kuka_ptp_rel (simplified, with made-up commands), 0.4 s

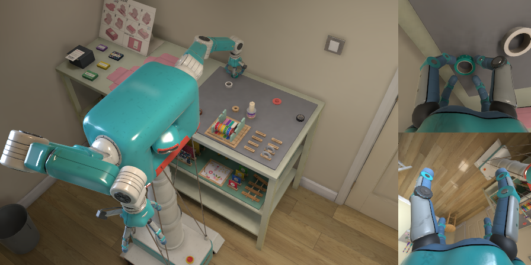R joints 5 146 7 108 -33 83 107, 316 -385 509, 0 0 -100, 0 100 0, 126, tips 0 -73 123, 72 0 123, 0 72 123, -72 0 123. L joints -40 62 24 42 -92 62 -140, -67 825 35, -1 6 -100, 39 -92 -6, 47, tips 0 31 123, 29 0 123, 0 -30 122, -30 0 122. Torso joints 591. Base. Camera 733 -674 1443, -38 53 -75, 83 55 -3

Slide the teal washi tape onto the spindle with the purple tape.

L: PTP_REL {A1 2.63, A2 -0.34, A3 -1.37, A4 -3.09, A5 -0.44, A6 -0.38, A7 -1.60}
L: GRIP(36.6)
L: SET_thumb({thumb_x 0.0, thumb_y -3.7, thumb_z 0.7})
L: SET_index({index_x -1.9, index_y 0.0, index_z 1.0})
L: SET_middle({middle_x 0.0, middle_y 2.1, middle_z 0.9})
L: SET_ring({ring_x 2.0, ring_y 0.0, ring_z 0.8})
